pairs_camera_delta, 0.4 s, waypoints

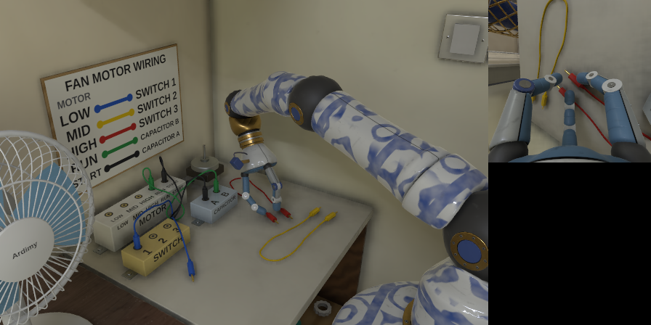R 64 103 1022, 29 95 -7, -43 20 88, 27, tips 0 -21 146, 19 11 147, -19 11 147. Base. Camera 586, 0 -89 -45

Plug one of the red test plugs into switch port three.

position x=-1 y=+3 z=+2 rotation rx=+0.1 ry=+0.1 rz=-0.2 grip=-6 thumb thumb_x=+0 thumb_y=+3 thumb_z=-1 index index_x=-4 index_y=-2 index_z=-1 middle middle_x=+4 middle_y=-2 middle_z=-1 | base forward=+0 left=+0 turn_left=+0.0
